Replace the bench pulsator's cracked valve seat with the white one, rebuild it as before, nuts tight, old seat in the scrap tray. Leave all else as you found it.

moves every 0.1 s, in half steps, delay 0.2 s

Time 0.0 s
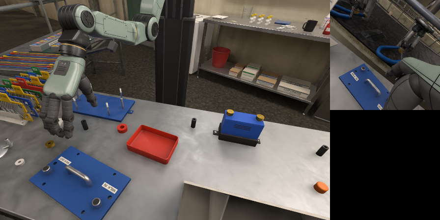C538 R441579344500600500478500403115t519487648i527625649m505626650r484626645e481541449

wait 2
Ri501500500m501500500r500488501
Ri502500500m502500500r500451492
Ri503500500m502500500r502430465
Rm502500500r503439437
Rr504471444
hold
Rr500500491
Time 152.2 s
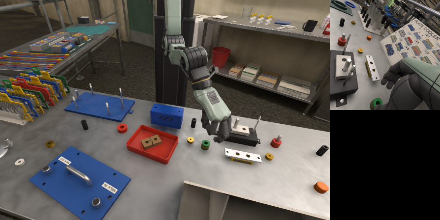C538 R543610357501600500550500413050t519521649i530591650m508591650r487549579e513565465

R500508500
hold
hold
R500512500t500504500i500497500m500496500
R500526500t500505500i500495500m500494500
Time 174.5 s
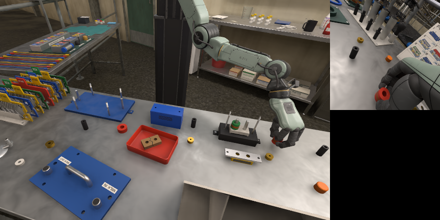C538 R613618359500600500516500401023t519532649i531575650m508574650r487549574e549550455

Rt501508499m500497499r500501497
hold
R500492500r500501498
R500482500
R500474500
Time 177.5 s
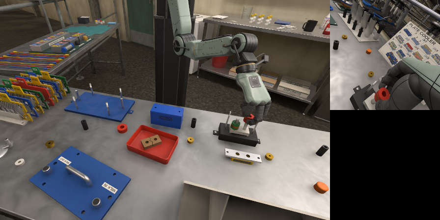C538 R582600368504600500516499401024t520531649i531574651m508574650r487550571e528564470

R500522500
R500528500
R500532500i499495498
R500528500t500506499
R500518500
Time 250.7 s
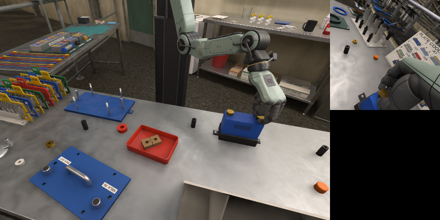C538 R590596366501600500518500402015t518538648i531572650m508572650r486551568e535561465

R498502501501572502500i497488496
R498500501500576500500t508523492m499487494
R498500501500578500500t510523492
R498500501501580502500
R498500501501568502500
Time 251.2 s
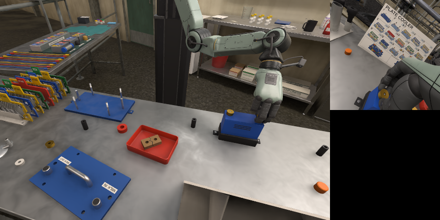C538 R591596366501600499451500413014t513538648i531571650m508573650r486552567e548553459

R502500499501536502500t513523493m500490496
Rt515524492
hold
Rt517524492i497488495
hold
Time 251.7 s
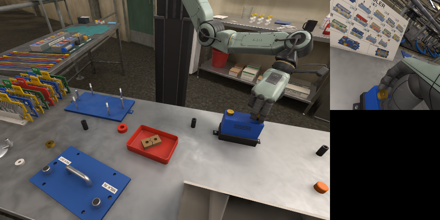C538 R590596367499600499422499437013t512539647i532571650m508570649r486552567e554546453

Rt518524492i496487495
R503500497
hold
Rt519525491m499490495
Rt513525491
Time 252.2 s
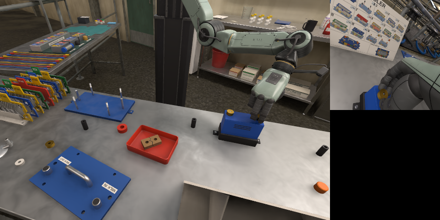C538 R590596366499600500423499437014t518538648i531571650m508571649r486552567e554546453

hold
Rt506521493i498489496m499491496
Rt502509498i499495499m500496499
Rt500499500i500501500m501500500
Rm501501500
Ri500501500
Rt501500500i500501500m500501500
Rt501498500i500502500m500502500
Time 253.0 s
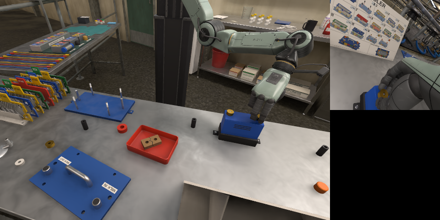C538 R590596366500600500422500437018t522536648i531573650m508573649r486552567e555546453

Rt500494500i499508500m500507500r500499502
Rt499490500i499512500m500512500r500499506
Rt498493500i499514499m500513500r500499506
Rt498497500i500511499m500506500r500499506
Ri500503500r500499506
Ri500497501r500498505
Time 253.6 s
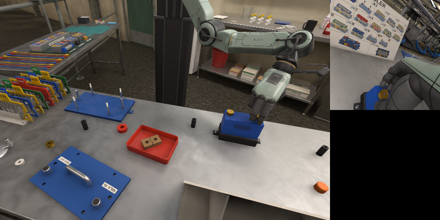C538 R591596366500600500422500437040t521527649i530586649m508586649r486550573e555546453

Rr500499504
hold
hold
hold
R500500500500474500500i501498499
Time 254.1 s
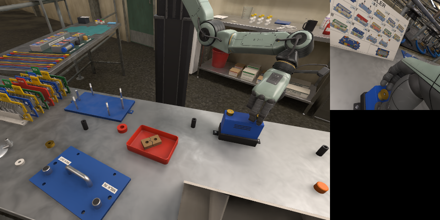C538 R591596366500600500422500437039t520527649i530586650m508585649r486549579e555546453

R500502500500442500500
R497502503500426500500i500499500
R497500503500422500500t500503499
R497500500500422497500t500509498i499497499m500497499r500500498
R499500498500426497500t499500500i500501500m500500501r500500501
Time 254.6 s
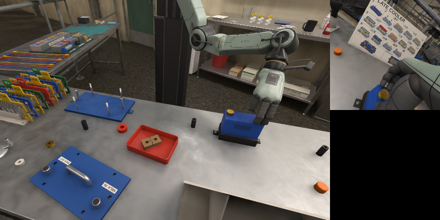C538 R591596367499600500463500407038t520528648i531584650m508585649r486549579e545556461

R500500500499428498500r500500501
R500500503499430498500
R498502501500436500500t500497501
R499500498502458499500
R499502498500482497500
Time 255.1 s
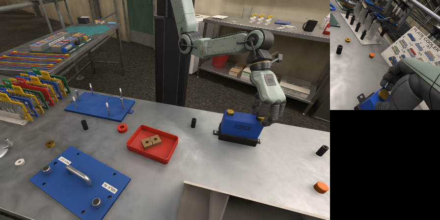C538 R590596366499600500532500405038t519528649i531585650m508585650r486549580e534561464

hold
Rt500501500
R498502501500502500500t500502500m500498500
R500502500t500505500i500496500m500495500
Rt500506500m500494500
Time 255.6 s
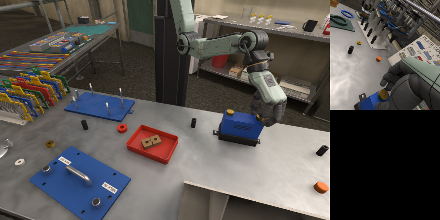C538 R590596366500600500535500407038t519528649i531585650m508584650r486549580e533561464

Ri500495500m500494500
R500502500t500506500i500495500m500494500
R500502500500500500500t500506499i500495500m500494499
Ri500495500m500494499
Rt500505500i500495500m500494500
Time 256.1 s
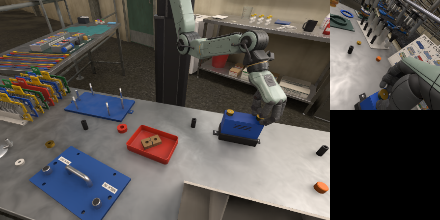C538 R590596367500600500536500407023t519534649i531578650m508575650r486549580e533561464

Rt500499500i500495500m500500499
Ri500495500m500501500
Rt500502499i500499500m500498499
Rt501511498i499497499m500493499r500500499
Rt502521494i498493497m499489496r500500496
Rt503528491i498488495m499487494
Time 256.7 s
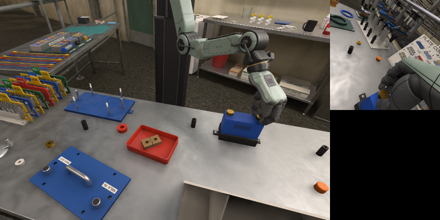C538 R591596366500600500535500407019t519535649i531573650m508573650r486549580e533561464

Rm499487494r500500496
Rr500500497
Rr500500497
Rr500501497
Rr500501497
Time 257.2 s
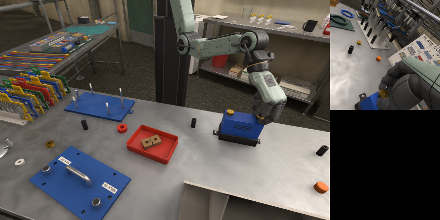C538 R590596367500600500536500407016t519537648i531572649m508572650r486549574e533561464

hold
Rt503525491r500501497
hold
R500502500500502500500r500501497
R500502500500522500500
R500502500500550500500
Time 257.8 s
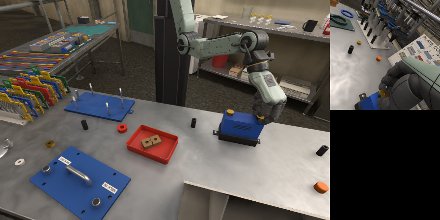C538 R590596367500600500535500406016t519537648i531572649m508573650r486551569e533561464

R500502500500564500500
R500502500500570500500t505525492i498490497m499485494r500501499
R498502501501572502500
R499502498501576502500
R499502498501578502500t510523493
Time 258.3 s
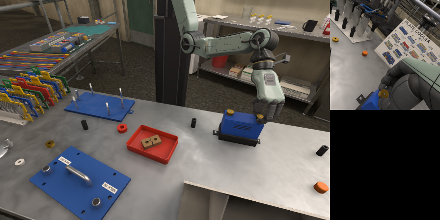C538 R591596367501600500479500402013t514539648i531570649m507573650r486552567e541558463

R498502501501580502500t513523492i498493497m500485493
R497502503501578502500
R495502504501554502500t516524493m499483493
hold
Rt518524492i497492497
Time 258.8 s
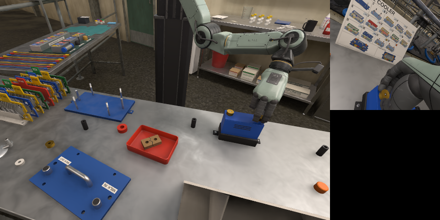C538 R591596366499600499425499434013t510539647i531569649m509575650r486552567e554546453

Ri497488496m500489495
Rt512520493i497488496m500493496
Rt505508498i499495498m500497498
Rt499500500i501500500m499500500
Rt500499500i500501500
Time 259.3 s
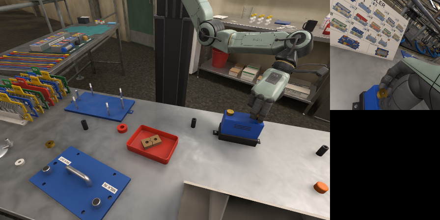C538 R590596367499600500422499437013t513539648i532573649m507569649r486552567e554546453

Rm500501500
Rt501499500i500501500
Rt502498500i500502500m501503500
Rt503494500i500507500m500509500r500499502
R503500497t506489501i500512500m501515501r500497507
Rt507485501i499516500m501519501r500497508
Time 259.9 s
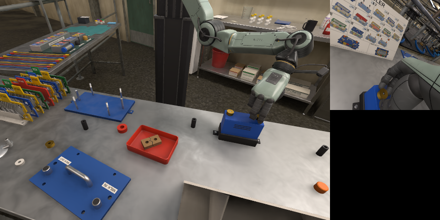C538 R590596367499600500422499438020t513536647i532576649m507573649r486552567e555546453

Rt505487501i499514500m501513501r500498508
Rt501490500i499512500m500509500r500499506
Rt500492500i499509500m500510500
Rt499491500i500508500m500511500r500500503
Ri500504500m500507500
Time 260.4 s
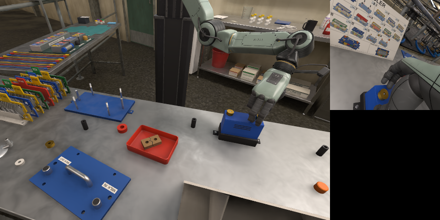C538 R591596367499600500422500437058t520518648i531597650m508594650r486548578e555546453

Rt500496500
Rm500501500
hold
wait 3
R500486500
R501466502
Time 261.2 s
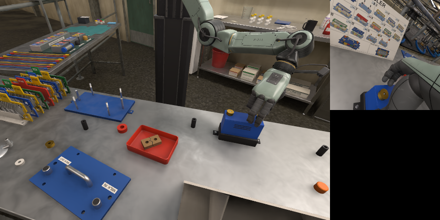C538 R591596366499600500422500437070t519512649i531601650m508601650r486548580e555546453

R503442513497500497500
R506428529493502495500
R510426546490500495500
R515428558489500493500
R512440555489500493500
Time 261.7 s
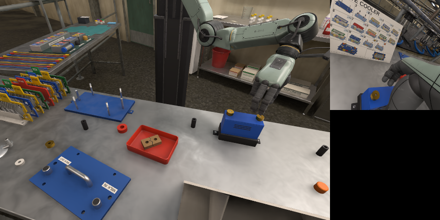C538 R593578374504600494422499437070t519512649i531601650m508601650r486548580e555548457

R509454542492500494500
R507474523
hold
hold
hold
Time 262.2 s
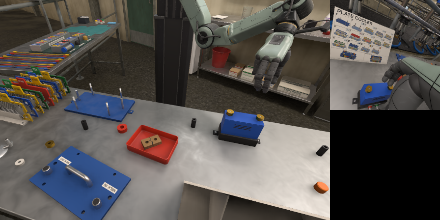C538 R595570381508599489422499437070t519512649i531601650m508601650r486548580e554551462

hold
hold
R498500501
R497498503
hold
hold
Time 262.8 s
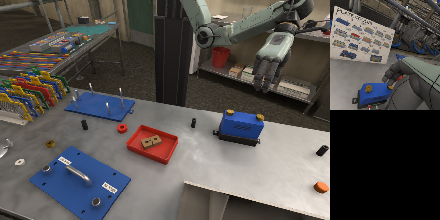C538 R594570381507599489422499438070t519512649i531601650m508601650r486548580e554551462

hold
hold
hold
hold
R500500500
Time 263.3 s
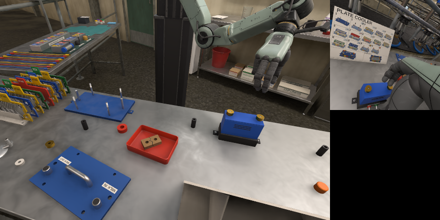C538 R594570381507599490422499437070t519512649i531601650m508601650r486548580e554551462

hold
hold
hold
hold
hold
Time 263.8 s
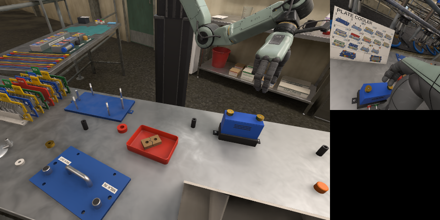C538 R594570381507599490422499437070t519512649i531601650m508601650r486548580e554551462

done
